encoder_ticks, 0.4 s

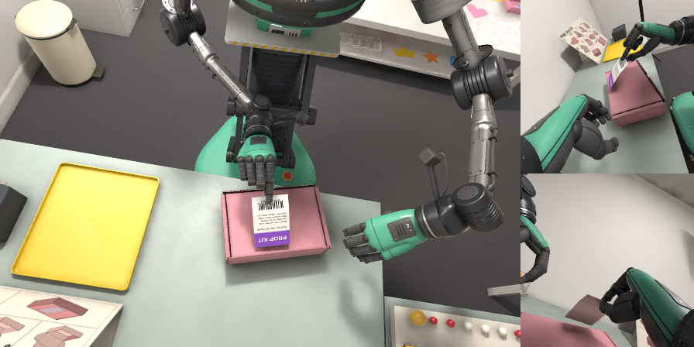R joints -11 12 -40 113 74 38 -70, 443 -11 915, 89 17 -42, 44 -12 89, 0, tips 16 40 124, 17 50 125, 6 46 62, -10 43 56, -22 42 51. L joints 42 45 -34 91 86 -78 -38, 491 189 894, -16 -7 -99, -41 91 0, 34, tips 15 -22 124, 21 -71 125, 4 -71 125, -12 -72 122, -28 -74 109. Torso joints 278. Base. Camera 680 -75 1524, -43 7 -90, -6 99 10
1923,2183,1596,3333,2891,2483,1256,0,16,40,124,17,50,125,6,46,62,-10,43,56,-22,42,51,2527,2565,1656,3082,3029,1164,1611,34,15,-22,124,21,-71,125,4,-71,125,-12,-72,122,-28,-74,109,278,0,0,2048

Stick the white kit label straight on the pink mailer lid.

1907,2188,1595,3306,2888,2488,1274,0,19,50,121,19,39,121,6,46,62,-10,43,55,-21,41,51,2527,2565,1656,3083,3029,1164,1611,35,15,-22,124,21,-71,125,4,-71,125,-12,-73,122,-27,-74,109,278,0,0,2048
